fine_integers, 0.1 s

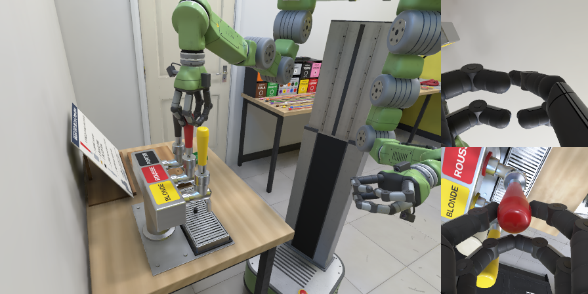R 609 -144 361, 0 0 -100, -99 -14 0, 24, tips 18 -20 146, 18 20 145, -18 5 140, -18 -5 140. L 522 282 293, 92 -36 -16, 40 85 35, 0, tips 0 0 147, 18 -11 108, -18 -11 108, -18 11 108. Base. Camera 1010 352 605, -64 -62 -45, -71 70 4
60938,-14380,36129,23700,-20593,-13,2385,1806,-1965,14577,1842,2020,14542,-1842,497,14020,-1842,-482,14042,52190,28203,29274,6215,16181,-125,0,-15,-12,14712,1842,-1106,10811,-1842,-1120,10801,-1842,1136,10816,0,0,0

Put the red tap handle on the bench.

60129,-14821,36155,28214,-13753,-17,924,1813,1068,13064,1842,-2107,12203,-1842,-1877,12536,-1842,1904,12551,52216,28206,29248,6228,16190,-114,0,-23,-13,14712,1842,-1171,10872,-1842,-1177,10781,-1842,1137,10869,9,-7,-1
